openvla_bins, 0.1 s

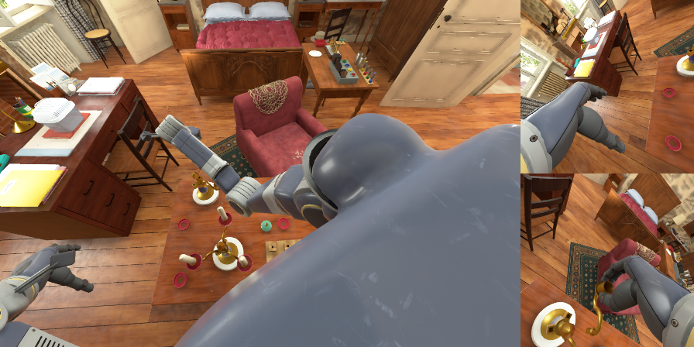R -298 -112 756, 0 54 84, -15 -83 53, 18, tips 14 31 124, 24 63 125, 6 65 125, -10 42 56, -22 42 51. L -444 231 427, 0 54 84, 71 60 -38, 96, tips 15 12 123, 21 -106 124, 4 -106 125, -13 -107 122, -28 -104 102. Base. Head -45 57. Camera 871, 0 -54 -84

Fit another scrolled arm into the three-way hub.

125 131 138 128 134 138 8 128 128 128 128 128 128 128 128 128 128 128 128 128 128 128 128 128 128 128 128 128 255 128 128 128 128 128 128 128 128 128 128 128 128 128 128 128 128 128 128 128 128
